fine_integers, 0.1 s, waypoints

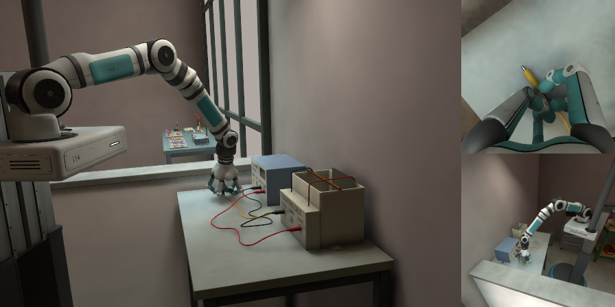R 371 587 5, -13 20 -97, 51 -83 -24, 39, tips 0 28 100, 15 -5 123, 16 22 108, -16 22 108, -14 -5 122. Base. Camera 649 -776 464, -17 96 -20, 99 16 -5
37108,58734,508,-27952,-7959,1010,3916,0,2845,9969,1482,-504,12284,1590,2199,10825,-1596,2196,10820,-1446,-504,12237,0,0,0

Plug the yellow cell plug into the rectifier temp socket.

37034,58799,-123,-27961,-7753,1005,3878,0,2840,9972,1789,-566,12940,1581,2198,10828,-1567,2102,10853,-1775,-565,12887,-8,1,0
